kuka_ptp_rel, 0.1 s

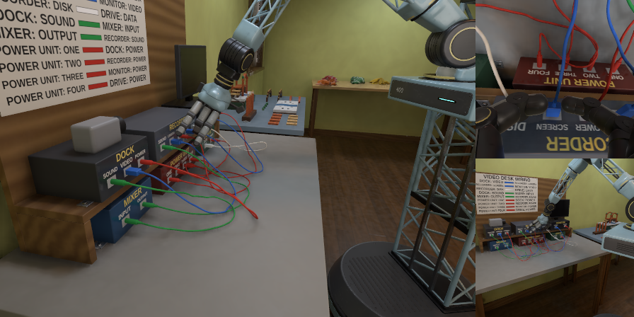R joints 19 47 17 101 -69 15 -18, 855 -95 148, 44 -9 -89, 28 96 4, 16, tips 0 -21 158, 30 124 158, 0 19 160, -30 124 157. Torso joints 583. Camera 847 884 421, -12 -93 -35, -99 12 2

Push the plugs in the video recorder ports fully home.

PTP_REL {A1 -0.86, A2 -1.06, A3 -0.01, A4 0.59, A5 -0.06, A6 0.35, A7 0.16}
GRIP(15.4)
